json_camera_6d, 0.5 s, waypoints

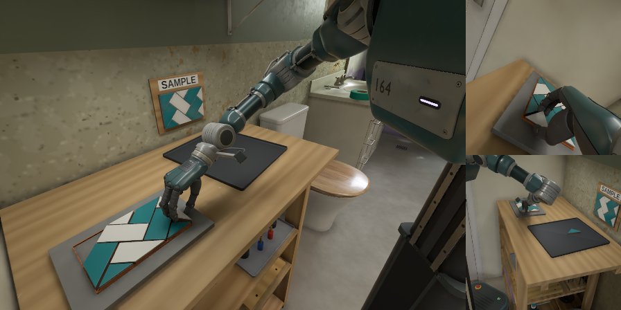R -132 145 537, -19 95 24, -64 7 -77, 24, tips 15 28 125, 24 67 126, 6 66 125, -10 43 56, -22 42 50. Base. Camera 424, -1 -87 -49
{"arm": {"position": [-0.132, 0.145, 0.537], "rotation": [0.745, 0.303, -0.595, -0.639, 0.066, -0.767], "gripper": 0.024, "thumb": [0.015, 0.028, 0.125], "index": [0.024, 0.067, 0.126], "middle": [0.006, 0.066, 0.125], "ring": [-0.010, 0.043, 0.056], "little": [-0.022, 0.042, 0.050]}, "base": [0.000, 0.000, 0.000]}

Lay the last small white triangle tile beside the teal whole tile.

{"arm": {"position": [-0.131, 0.136, 0.535], "rotation": [0.742, 0.305, -0.597, -0.642, 0.065, -0.764], "gripper": 0.046, "thumb": [0.015, 0.015, 0.125], "index": [0.024, 0.079, 0.125], "middle": [0.006, 0.079, 0.125], "ring": [-0.010, 0.041, 0.062], "little": [-0.022, 0.041, 0.053]}, "base": [0.000, 0.000, 0.000]}
